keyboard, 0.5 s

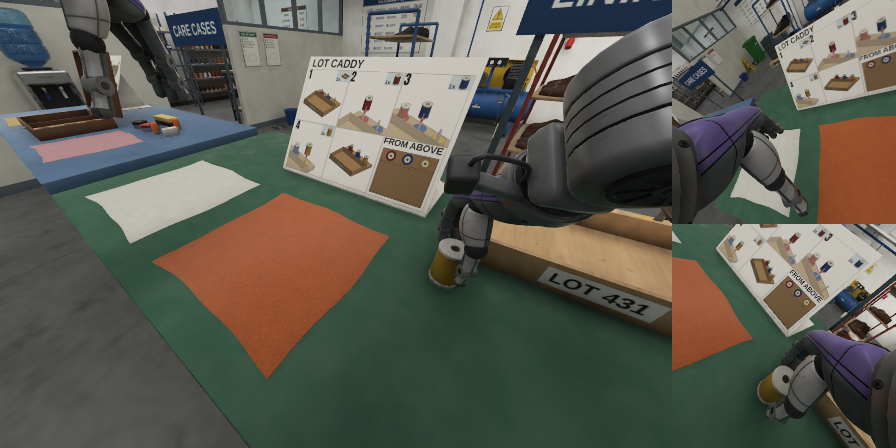R 164 220 223, 0 100 0, 19 0 98, 64, tips 15 7 124, 21 86 125, 4 86 125, -12 87 122. L -227 40 306, 0 100 0, -8 0 -100, 96, tips 15 12 123, 21 -106 124, 4 -106 125, -13 -107 122. Base. Camera 269, 0 60 80, 100 0 0

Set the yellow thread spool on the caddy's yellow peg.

R> x17 thumb 0 7 0 index 0 -9 0 middle 0 -8 0 ring 0 -8 0
